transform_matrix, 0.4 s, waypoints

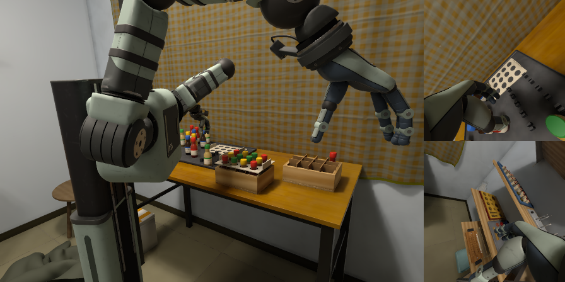R 470 -306 379, 0 0 -100, 100 0 0, 81, tips 13 -10 103, 18 89 104, 3 90 105, -11 90 102. L 131 619 163, 0 -1 -100, -36 -93 1, 35, tips 12 -16 105, 20 -63 105, 5 -63 105, -8 -34 55. Base. Camera 310 -656 472, -11 96 -27, 99 10 -4
right matrix: 0.001 1.000 -0.002 0.470 1.000 -0.001 0.000 -0.306 0.000 -0.002 -1.000 0.379; gripper: 0.081; thumb: 0.013 -0.010 0.103; index: 0.018 0.089 0.104; middle: 0.003 0.090 0.105; ring: -0.011 0.090 0.102
left matrix: 0.933 -0.360 0.003 0.131 -0.360 -0.933 -0.006 0.619 0.005 0.005 -1.000 0.163; gripper: 0.035; thumb: 0.012 -0.016 0.105; index: 0.020 -0.063 0.105; middle: 0.005 -0.063 0.105; ring: -0.008 -0.034 0.055
base: 0.000 0.000 0.000

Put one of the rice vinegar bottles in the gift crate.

right matrix: 0.001 1.000 -0.001 0.470 1.000 -0.001 0.000 -0.306 0.000 -0.001 -1.000 0.379
left matrix: 0.991 -0.135 0.002 -0.010 -0.135 -0.991 -0.002 0.675 0.002 0.001 -1.000 0.162; thumb: 0.012 -0.015 0.105; index: 0.020 -0.064 0.105
